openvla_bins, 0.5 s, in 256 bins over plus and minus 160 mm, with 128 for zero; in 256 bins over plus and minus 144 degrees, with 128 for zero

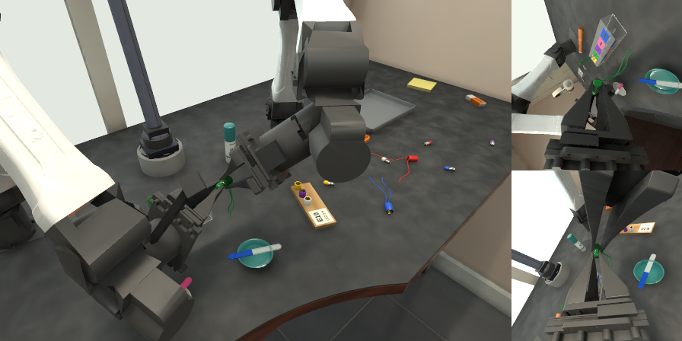R -60 27 479, 48 -34 81, 77 60 -20, 9. L -42 15 502, -81 50 30, 54 84 5, 13. Camera 447, 0 -79 -61

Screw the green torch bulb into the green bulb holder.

128 128 128 128 127 129 81 128 128 128 128 128 128 10
